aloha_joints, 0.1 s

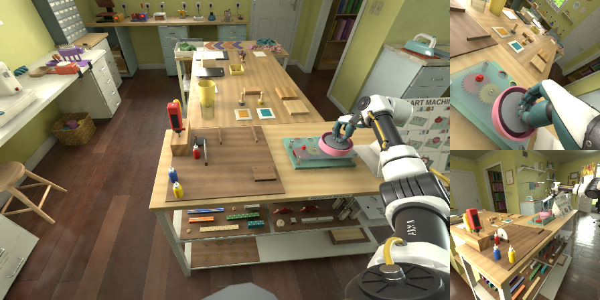R joints 32 61 56 63 -65 -23, 454 -704 108, 2 -1 -100, 99 -16 2, 4, tips 15 38 124, 23 59 125, 6 55 125, -10 43 56, -22 42 51. Torso joints 390. Base. Head -23 42. Camera 75 -40 617, 67 -28 -69, -39 -92 0
[0.559, 1.061, 0.976, 1.096, -1.141, -0.398, 0.04, 0.015, 0.038, 0.124, 0.023, 0.059, 0.125, 0.006, 0.055, 0.125, -0.010, 0.043, 0.056, -0.022, 0.042, 0.051, 0.390, 0.000, 0.000, 0.000, -0.399, 0.740]

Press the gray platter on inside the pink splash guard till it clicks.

[0.560, 1.061, 0.976, 1.096, -1.142, -0.397, 0.00, 0.016, 0.052, 0.119, 0.022, 0.050, 0.121, 0.006, 0.049, 0.122, -0.010, 0.043, 0.056, -0.021, 0.042, 0.051, 0.391, 0.000, 0.000, -0.001, -0.399, 0.739]
